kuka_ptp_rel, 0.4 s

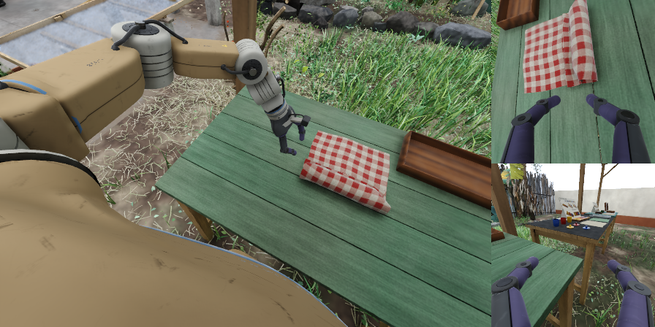R joints -39 5 -22 114 81 3 103, 174 -478 909, 49 -85 -17, -87 -50 0, 110, tips 0 -63 146, 0 63 146. L joints 80 25 -95 75 -48 2 134, 508 107 921, 22 -47 -85, -97 0 -25, 40, tips 0 29 146, 0 -28 147. Torso joints 568. Base. Head 31 57. Camera 76 37 1425, 47 29 -83, 52 -86 0

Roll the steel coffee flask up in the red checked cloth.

R: GRIP(109.9)
L: PTP_REL {A1 -0.05, A2 -0.02, A3 -0.01, A4 -0.05, A5 0.04, A6 -0.01, A7 -0.04}
L: GRIP(40.1)
SET_base({forward 0.0, left 0.1, turn_left 0.73})
